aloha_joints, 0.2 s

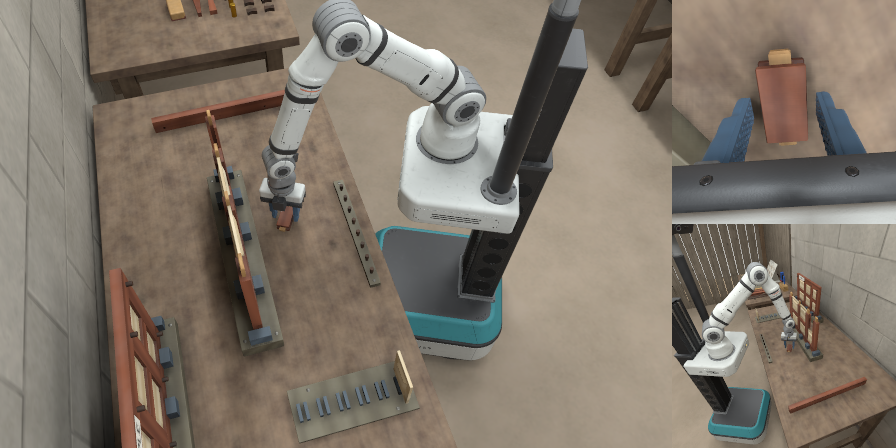R joints -28 43 118 0 19 -59, 467 214 28, 0 0 -100, -100 5 0, 50. Torso joints 551. Base. Camera 177 1111 1334, 9 -56 -82, -99 -16 0
[-0.485, 0.751, 2.052, 0.002, 0.338, -1.036, 0.45, 0.551, 0.000, 0.000, 0.000]

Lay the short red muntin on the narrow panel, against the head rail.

[-0.485, 0.750, 2.054, 0.003, 0.336, -1.036, 0.23, 0.551, 0.000, 0.000, 0.000]
